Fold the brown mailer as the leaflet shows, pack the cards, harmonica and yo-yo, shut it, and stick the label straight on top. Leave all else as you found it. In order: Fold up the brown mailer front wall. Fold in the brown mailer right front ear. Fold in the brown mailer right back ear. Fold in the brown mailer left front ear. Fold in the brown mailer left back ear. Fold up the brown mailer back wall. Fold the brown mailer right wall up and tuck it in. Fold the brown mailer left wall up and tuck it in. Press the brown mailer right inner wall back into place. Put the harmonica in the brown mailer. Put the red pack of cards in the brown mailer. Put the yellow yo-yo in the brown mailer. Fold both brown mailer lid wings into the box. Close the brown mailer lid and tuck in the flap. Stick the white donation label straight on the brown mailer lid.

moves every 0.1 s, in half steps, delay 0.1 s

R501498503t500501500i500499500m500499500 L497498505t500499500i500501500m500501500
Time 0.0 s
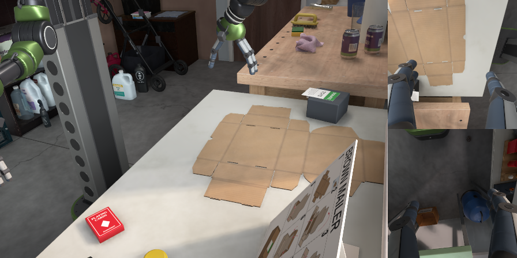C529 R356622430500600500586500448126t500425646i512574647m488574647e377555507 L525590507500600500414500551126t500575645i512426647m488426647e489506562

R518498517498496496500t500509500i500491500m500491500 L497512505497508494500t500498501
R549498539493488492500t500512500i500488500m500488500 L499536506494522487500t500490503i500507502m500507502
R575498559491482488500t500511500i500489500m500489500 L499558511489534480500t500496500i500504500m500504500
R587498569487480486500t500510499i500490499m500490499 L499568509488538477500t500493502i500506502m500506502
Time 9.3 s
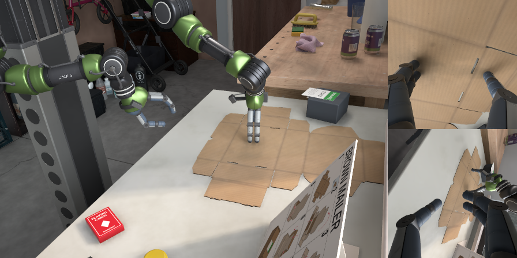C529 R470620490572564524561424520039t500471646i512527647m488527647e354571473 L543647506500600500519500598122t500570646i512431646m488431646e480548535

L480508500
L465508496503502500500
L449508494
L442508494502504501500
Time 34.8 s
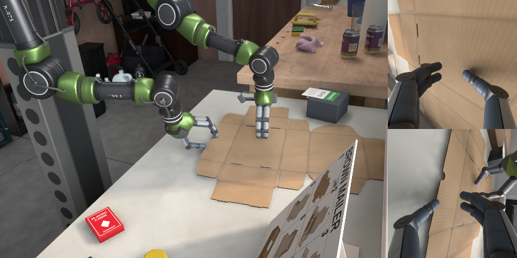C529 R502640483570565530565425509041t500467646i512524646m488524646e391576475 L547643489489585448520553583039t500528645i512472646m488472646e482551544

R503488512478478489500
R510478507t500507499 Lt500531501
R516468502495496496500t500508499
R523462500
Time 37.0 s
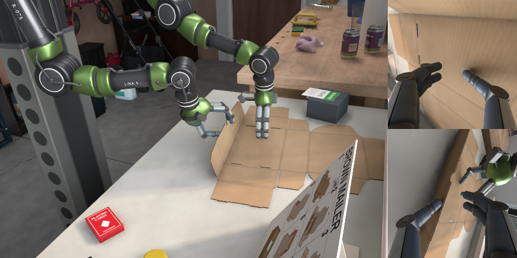C529 R514629479567567532566426516040t500470646i512528647m488528647e403574473 L547643489489585448520553583039t500528645i512472646m488472646e482551544

R498524493517514518500t500501500i500495500m500495500
R500524493517514518500i500495500m500495500
R499522492518516519500i500495500m500495500 Lt500531501
R498514493520518523500i500495500m500495500
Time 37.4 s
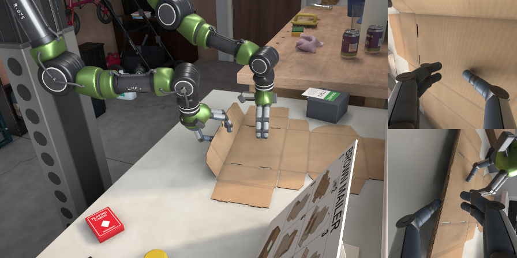C529 R513634478563571533574433503034t500470646i512521647m488521647e407573472 L547643489489585448520553583039t500528645i512472646m488472646e482551544

R496510492522522524500i500495500m500495500
R494508491521522526500i500495500m500495500
R493508492521524526500i500495500m500495500
R493508492522522527500i500495500m500495500
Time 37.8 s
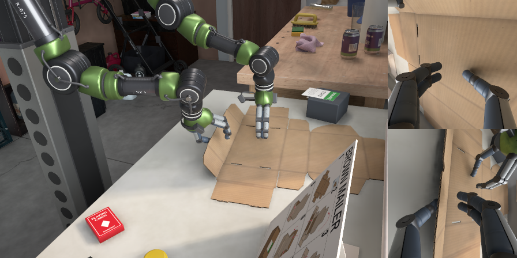C529 R512636477557575535582445485029t500470646i512516647m488516647e412571470 L547643489489585448520553583039t500528645i512472646m488472646e482551544

R495506494519520522500i500495500m500495500
Ri500495500m500495500
Ri500495500m500495500
Ri500494500m500494500
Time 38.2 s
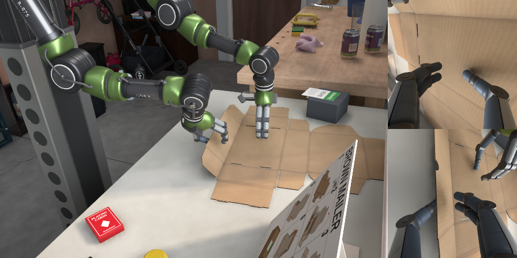C529 R511637475552577537585456472024t500470646i512511647m488511647e414570469 L547643489489585449520553583039t500528645i512472646m488472646e482551544

Rt500502500i500499500m500499500
Rt500509498i500496498m500496498
Rt500518494i500490494m500490494
Rt500526490i500483491m500483491
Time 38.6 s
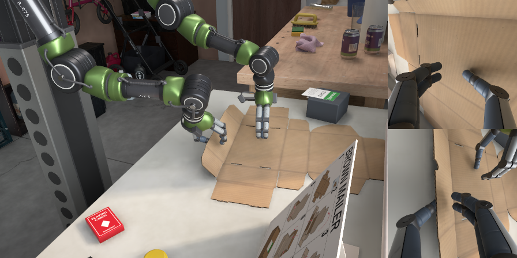C529 R511637475552577537585456472015t500474645i512505646m488505646e415570468 L547643489489585448520553583039t500528645i512472646m488472646e482551544

Rt500522490i500485492m500485492
Rt500518492i500488494m500486493
R500500500m500486493
R496504502497500490500
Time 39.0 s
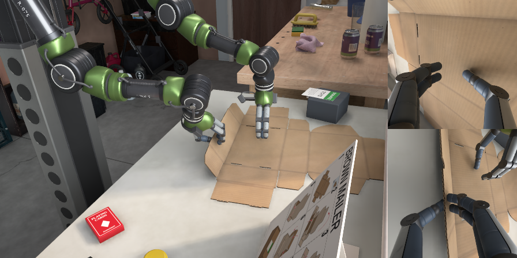C529 R511637476552577537585456472000t500483642i512497642m488499643e415570468 L547643489489585448520553583039t500528645i512472646m488472646e482551544

R489510504494500478500t500518492m500486493
R482514507490500467500i500488495
R480516507488500463500
R480516507486500462500
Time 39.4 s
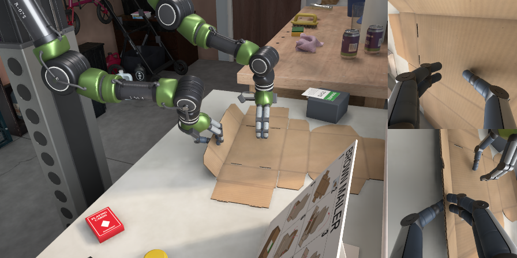C529 R509638476561571534579444474000t500483642i512497643m488499643e404573471 L547643489489585448520553583039t500528645i512472646m488472646e482551544

R481516508486500462500
R485512506489500472500
hold
hold
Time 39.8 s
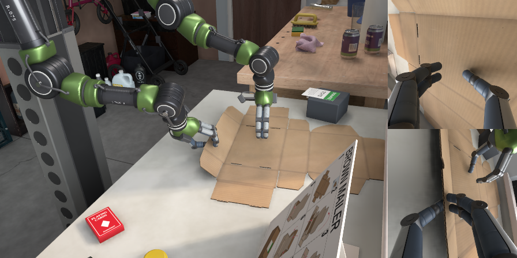C529 R507640477575560529566428478000t500483642i512497643m488498643e394575473 L547643489489585448520553583039t500528645i512472646m488472646e482551544

Rt500520492i500487493m500485492
R499502502500500500500 L487512510
L487496510
R484500501 L486482509t500530501
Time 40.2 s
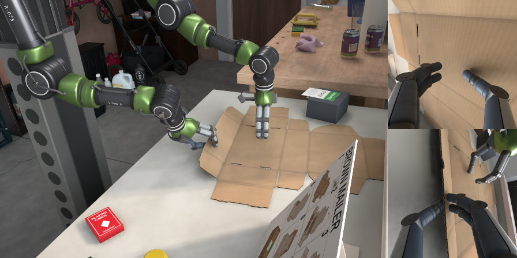C529 R506640477575559529565427478000t500483643i512497643m488498644e393575473 L547642489489585448520553583041t500530646i512472646m488472646e481552544

R470500500500502500500 L484474505t500526500
R454500498500504500500 L474478495t500518499
R444498498t500521490i500485492m500482490 L463486482499502502500t500508499
R442498496500504500500 L455492473t500497500
